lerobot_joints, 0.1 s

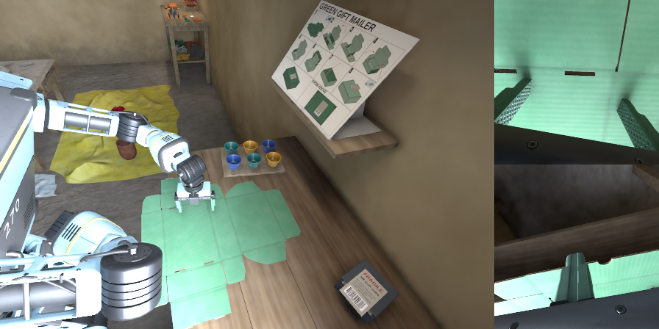R joints 108 12 -126 139 -140 88 -44, 288 -75 808, 41 0 -91, -1 100 0, 0. L joints 86 15 -76 78 -117 90 -41, 525 54 795, 0 -1 -100, 98 -20 0, 109. Torso joints 430. Base. Camera 494 -507 1553, 26 67 -69, 95 -31 6
{"right_j1.pos": 108.4, "right_j2.pos": 12.3, "right_j3.pos": -125.9, "right_j4.pos": 138.6, "right_j5.pos": -140.0, "right_j6.pos": 88.1, "right_j7.pos": -43.6, "right_grip.pos": 0, "left_j1.pos": 86.2, "left_j2.pos": 14.9, "left_j3.pos": -76.2, "left_j4.pos": 78.5, "left_j5.pos": -117.2, "left_j6.pos": 89.7, "left_j7.pos": -41.1, "left_grip.pos": 100, "t1.pos": 429.6, "forward.pos": 0.0, "left.pos": 0.0, "turn_left.pos": 0.0}

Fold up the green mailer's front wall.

{"right_j1.pos": 106.8, "right_j2.pos": 13.6, "right_j3.pos": -128.8, "right_j4.pos": 133.5, "right_j5.pos": -144.1, "right_j6.pos": 84.1, "right_j7.pos": -45.7, "right_grip.pos": 0, "left_j1.pos": 85.1, "left_j2.pos": 15.1, "left_j3.pos": -77.0, "left_j4.pos": 78.1, "left_j5.pos": -117.7, "left_j6.pos": 88.8, "left_j7.pos": -41.5, "left_grip.pos": 100, "t1.pos": 428.8, "forward.pos": -0.2, "left.pos": 0.0, "turn_left.pos": 0.0}
